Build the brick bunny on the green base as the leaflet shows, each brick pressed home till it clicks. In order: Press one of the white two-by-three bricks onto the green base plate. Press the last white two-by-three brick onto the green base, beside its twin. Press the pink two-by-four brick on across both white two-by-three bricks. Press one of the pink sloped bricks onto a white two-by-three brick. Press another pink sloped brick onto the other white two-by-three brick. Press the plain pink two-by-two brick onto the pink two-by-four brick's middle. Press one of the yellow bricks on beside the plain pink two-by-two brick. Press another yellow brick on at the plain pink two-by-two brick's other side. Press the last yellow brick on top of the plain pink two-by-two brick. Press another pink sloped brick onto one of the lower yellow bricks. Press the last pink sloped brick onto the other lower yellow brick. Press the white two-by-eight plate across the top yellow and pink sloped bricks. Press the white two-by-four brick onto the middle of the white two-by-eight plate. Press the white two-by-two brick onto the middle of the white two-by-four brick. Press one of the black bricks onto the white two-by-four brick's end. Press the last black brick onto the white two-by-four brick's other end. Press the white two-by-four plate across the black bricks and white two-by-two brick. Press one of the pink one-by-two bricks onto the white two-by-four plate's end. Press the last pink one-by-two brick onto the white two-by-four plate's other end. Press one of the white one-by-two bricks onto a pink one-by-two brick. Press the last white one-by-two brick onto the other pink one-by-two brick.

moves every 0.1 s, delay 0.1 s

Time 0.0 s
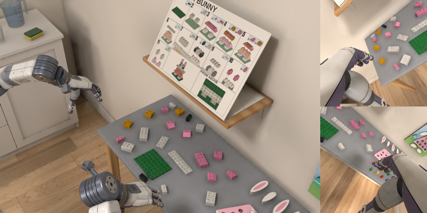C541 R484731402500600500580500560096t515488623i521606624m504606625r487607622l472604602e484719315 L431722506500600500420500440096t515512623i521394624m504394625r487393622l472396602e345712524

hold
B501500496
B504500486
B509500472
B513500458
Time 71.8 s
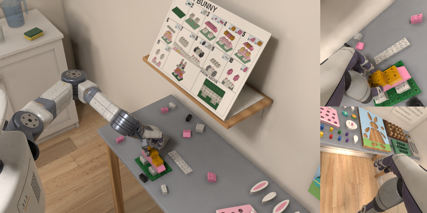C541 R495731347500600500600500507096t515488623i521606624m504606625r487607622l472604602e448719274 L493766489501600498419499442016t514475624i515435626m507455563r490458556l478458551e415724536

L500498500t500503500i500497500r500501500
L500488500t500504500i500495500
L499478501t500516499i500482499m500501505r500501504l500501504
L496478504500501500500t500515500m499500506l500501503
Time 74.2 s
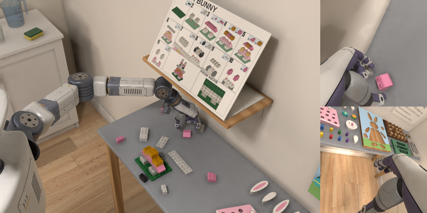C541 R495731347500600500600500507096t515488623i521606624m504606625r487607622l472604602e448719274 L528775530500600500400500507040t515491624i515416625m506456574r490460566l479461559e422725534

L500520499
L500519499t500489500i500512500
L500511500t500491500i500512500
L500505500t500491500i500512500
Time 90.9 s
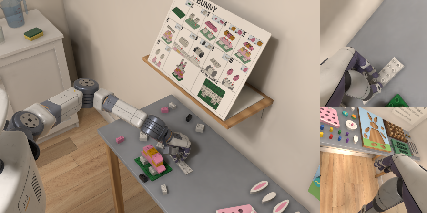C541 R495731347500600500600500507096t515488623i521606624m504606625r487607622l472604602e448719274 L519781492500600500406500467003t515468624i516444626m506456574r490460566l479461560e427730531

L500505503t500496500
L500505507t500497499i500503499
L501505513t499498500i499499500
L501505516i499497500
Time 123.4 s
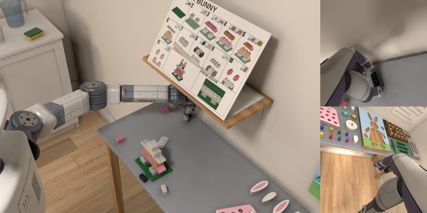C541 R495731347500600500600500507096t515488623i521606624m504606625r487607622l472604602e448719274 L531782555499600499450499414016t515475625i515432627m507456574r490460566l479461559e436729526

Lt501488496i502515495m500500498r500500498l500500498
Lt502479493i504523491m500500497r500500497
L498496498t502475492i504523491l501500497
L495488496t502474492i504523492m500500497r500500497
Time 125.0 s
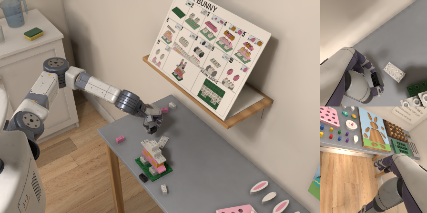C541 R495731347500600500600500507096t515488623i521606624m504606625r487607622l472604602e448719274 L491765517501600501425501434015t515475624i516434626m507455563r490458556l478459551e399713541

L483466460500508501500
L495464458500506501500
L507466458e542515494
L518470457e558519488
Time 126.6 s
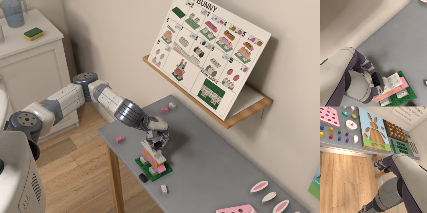C541 R495731347500600500600500507096t515488623i521606624m504606625r487607622l472604602e448720274 L497749482497600500419498441015t516475624i516434626m507455563r490457556l478458551e429723532

L498513502
L498510502
L499507502
L501504502
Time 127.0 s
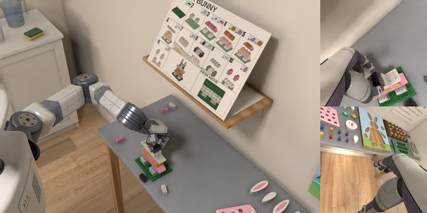C541 R495731347500600500600500507096t515488623i521606624m504606625r487607622l472604602e448720274 L496754483494600500420496440015t516475624i516434626m507455563r490457556l478458551e429724531

L502503502
L500502501
L498502499
L499502500
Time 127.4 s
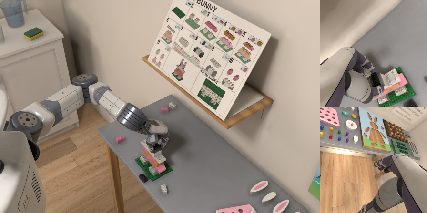C541 R495731347500600500600500507096t515488623i521606624m504606625r487607622l472604602e448720274 L497754483495600500420496440015t516475624i516435626m507455563r490457556l478458551e428725532

L501503500
L501507500
L500511500
L500511500
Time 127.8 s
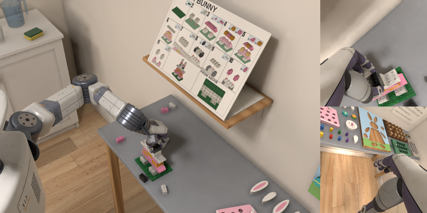C541 R495731347500600500600500507096t515488623i521606624m504606625r487607622l472604602e448720274 L497755483495600501420497440015t516475625i516435626m507455563r490457556l478458551e428725532

Lt501476492i503524491
hold
hold
hold
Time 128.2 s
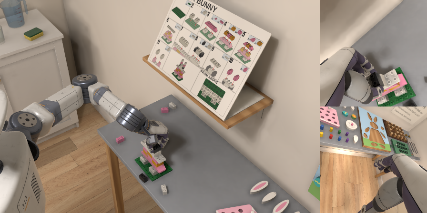C541 R495731347500600500600500507096t515488623i521606624m504606625r487607622l472604602e448720274 L497755483496600501420497440016t515476624i515436625m507455563r490457556l478458551e428725532

L499504500
L500498500
L500495500
L499492500
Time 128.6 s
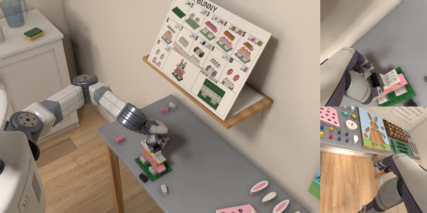C541 R495731347500600500600500507096t515488623i521606624m504606625r487607622l472604602e448720274 L497754483495600500420496440016t515476624i515436625m507455563r490457556l478458551e429725532

L499493500
hold
hold
hold
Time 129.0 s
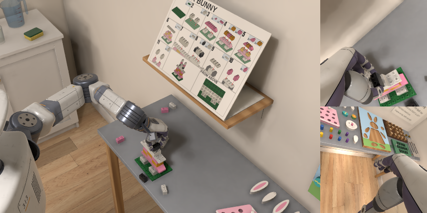C541 R495731347500600500600500507096t515488623i521606624m504606625r487607622l472604602e449720274 L497752483494600500420496440016t515476624i515436625m507455563r490457556l478458551e429724531

L501490498
L502482497
L502485497
hold
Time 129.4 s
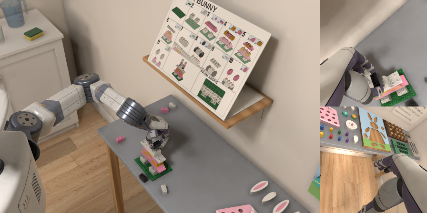C541 R495731347500600500600500507096t515488623i521606624m504606625r487607622l472604602e449720274 L497748483495600500420496440016t515476624i515436625m507455563r490457556l478458551e431723531

hold
hold
L500507502500501501500
L500514503500503501500
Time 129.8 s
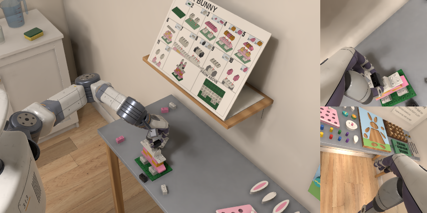C541 R495731347500600500600500507096t515488623i521606624m504606625r487607622l472604602e449720274 L497747482494600500420496440016t515476624i515436625m507455563r490457556l478458551e432723530

L499516503
L497514502
L498510502
L500508502
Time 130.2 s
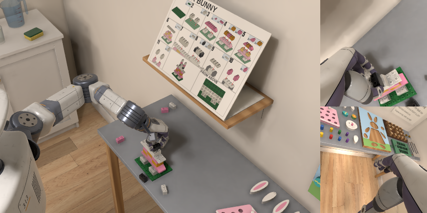C541 R495731348500600500600500507096t515488623i521606624m504606625r487607622l472604602e448720274 L497753483494600500419495442016t515476624i515436625m507455563r490457556l478458551e429724532

L502504502
L502502502e500496500
L500502500
L497502499
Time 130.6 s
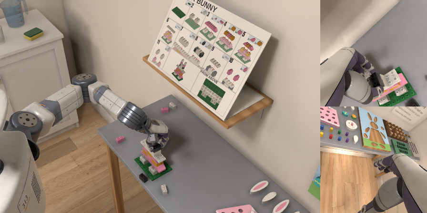C541 R495731347500600500600500507096t515488623i521606624m504606625r487607622l472604602e448719274 L497755484494600500419495442016t515476624i515436625m507455563r490457556l478458551e428724532

L498501499
L501502501
L502506501
L501509500
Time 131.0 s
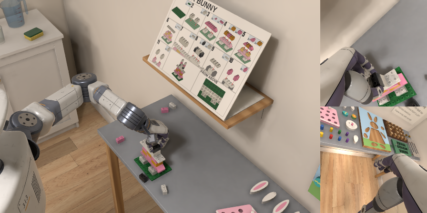C541 R495731347500600500600500507096t515488623i521606624m504606625r487607622l472604602e448719274 L497755484494600500419495442016t515476624i515436625m507455563r490457556l478458551e427724532

L500508500
hold
hold
L500503500t502481496i503517495
L500501500500500501500t501494499i501506499
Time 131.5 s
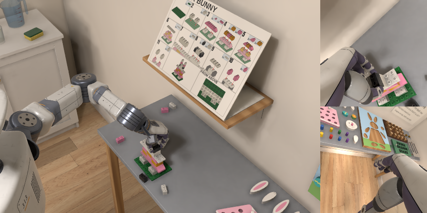C541 R495731347500600500600500507096t515488623i521606624m504606625r487607622l472604602e448719274 L497756484494600501419496442016t515476624i515436625m507455563r490457556l478458551e427724532

L500500500t500501500i500499500
L500498500t500503500i500497500
L500492500501503500500t500505500i500495500
L500486499501507500500t500516500i500481500m500501505r500502504l500501504
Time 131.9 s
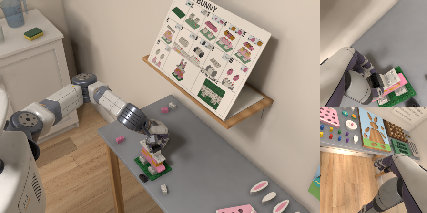C541 R495731347500600500600500507096t515488623i521606624m504606625r487607622l472604602e448719274 L497755484493600501419495442019t515478624i515433625m507455563r490457556l478458551e427724532

L499491495503515501500t500513500m500501506l500501503
L498500490504522502500t500508500i500488500m499500506r500502507l501502506
L497505485505526501500t500501500m499500506r500501504l500500503
L496505483505527500500m500500505r500500504l500500503
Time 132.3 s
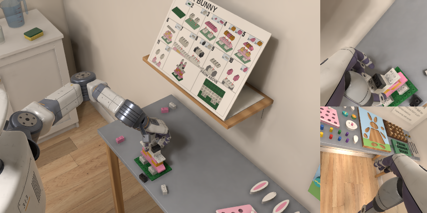C541 R495731347500600500600500507096t515488623i521606624m504606625r487607622l472604602e448719274 L496752482493600506409496459041t515492624i515416626m507456568r490459560l478460554e427723533

L494506483505527500500m500501504r500500502l500500502
L491507484505527500500m500500502r500500502
L488508487504526499500r500500502
L486509490504526499500l501500501
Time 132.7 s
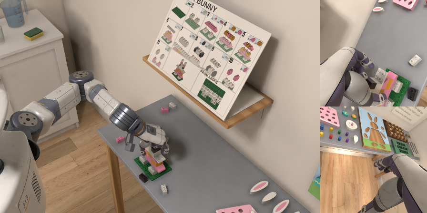C541 R495731347500600500600500507096t515488623i521606624m504606625r487607622l472604602e448719274 L494755475497599516400497497040t515491624i515415626m506457574r490459564l478460558e424723534

L485511492504527498500r500501501
L485513493504527498500
L485517495504526497500l500501501
L487520496504526497500
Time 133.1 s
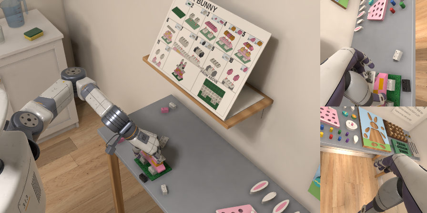C541 R495731347500600500600500507096t515488623i521606624m504606625r487607622l472604602e448719274 L489759472506597522406498534040t515491624i515415626m506456574r490460566l479460559e415721537

L489523498503527497500
L491526499503525497500
L494528500502517497500
L497526499501510498500
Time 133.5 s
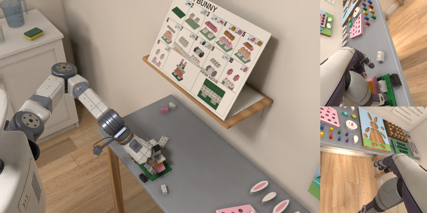C541 R495731347500600500600500507096t515488623i521606624m504606625r487607622l472604602e448719274 L484768471519596523425499566040t515491624i515415626m506456574r490460566l479461560e405718540

L500517500
L500506500
hold
hold
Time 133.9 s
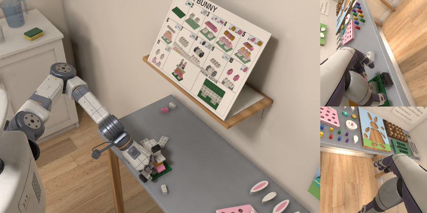C541 R495731347500600500600500507096t515488623i521606624m504606625r487607622l472604602e448719274 L484776471522595522431500573040t515491624i515415626m506456574r490460566l479461560e403719540

hold
L501510500499500500500t500489500i500511500
L501519500499499500500
L501519500t500489500i500511500
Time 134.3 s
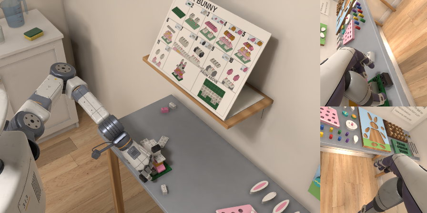C541 R495731347500600500600500507096t515488623i521606624m504606625r487607622l472604602e448719274 L484777470523595521431500573037t515489625i515418626m506456574r490460566l479461560e403719540

L500511500t500491500i500514500
Lt500491500i500514500
L500501500t500490500i500508500
L500501500t501497499i501506498
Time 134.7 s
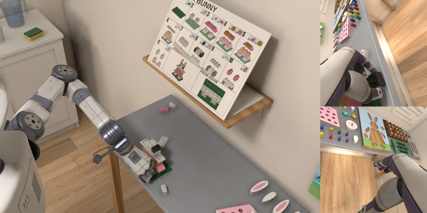C541 R495731347500600500600500507096t515488623i521606624m504606625r487607622l472604602e448719274 L484782470522595521431500572017t515477625i515433626m506456574r490460566l479461560e404721539

Lt501488496i502514495m500500498r500499498l500499498
Lt502480494i504523492m500500497r500500497l501500497
L500498500500499500500t503476493i504523492m500500497r500500497l501499497
L500486500500494500500i504523492m500500497r500500497l501499497
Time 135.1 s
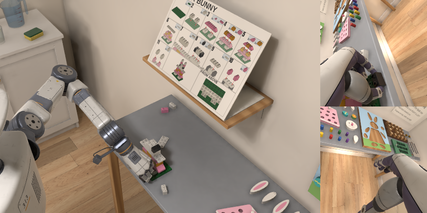C541 R495731347500600500600500507096t515488623i521606624m504606625r487607622l472604602e448719274 L484782470522595521431500572016t515476624i515435625m506456572r490460564l479461558e404721539

L501472500500488500500m500500497r500500497e505494500
L502462501500481500500t502476493m500500497r500500497l500500498e510495499
L502456502500475500500m500500497r500500497l500500498e517500496
L503456504500471500500e525505493
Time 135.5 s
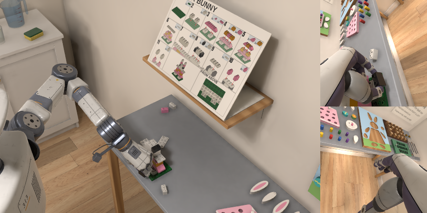C541 R495731347500600500600500507096t515488623i521606624m504606625r487607622l472604602e448719274 L484773471519595524420500560015t515476624i516436626m506456569r490460561l479460555e406719539

L504459506500470500500m500500497r500499497l500499498e531506491
L505463510501470501500e534504490
L505467514501470501500t503476493m500500497l500499498e533501489
L507472519501470500500
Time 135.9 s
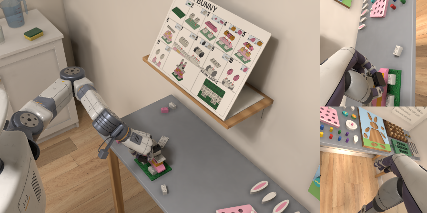C541 R495731347500600500600500507096t515488623i521606624m504606625r487607622l472604602e448719274 L485755474507595529403500522015t515476624i516436626m506456565r490459557l479459552e417721537

L508479523501470500500m500499498r499499499
L507486525500470501500
L505492525500470501500e514495495
L506497527501471501500r500498499e510491497
